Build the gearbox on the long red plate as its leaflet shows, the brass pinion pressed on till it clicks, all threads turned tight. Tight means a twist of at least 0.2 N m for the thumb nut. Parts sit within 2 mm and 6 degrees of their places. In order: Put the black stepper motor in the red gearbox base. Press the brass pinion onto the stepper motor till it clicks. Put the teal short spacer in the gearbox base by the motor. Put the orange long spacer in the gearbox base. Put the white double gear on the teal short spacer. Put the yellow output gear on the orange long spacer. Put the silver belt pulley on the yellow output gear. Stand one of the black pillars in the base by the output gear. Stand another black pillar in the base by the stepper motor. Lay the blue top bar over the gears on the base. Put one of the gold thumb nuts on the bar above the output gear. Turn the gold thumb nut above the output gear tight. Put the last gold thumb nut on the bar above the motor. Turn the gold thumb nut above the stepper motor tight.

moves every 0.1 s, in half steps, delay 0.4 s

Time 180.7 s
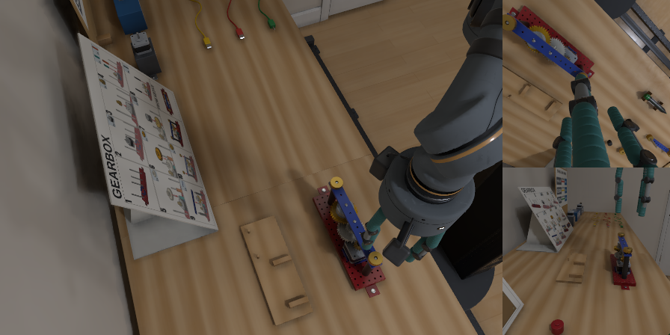C560 R546659308500600499598500520062e573559354

hold
hold
hold
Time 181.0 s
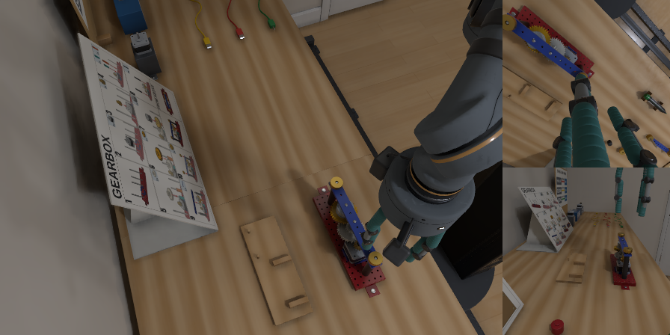C560 R546659308500600499598500520062e573559354

done
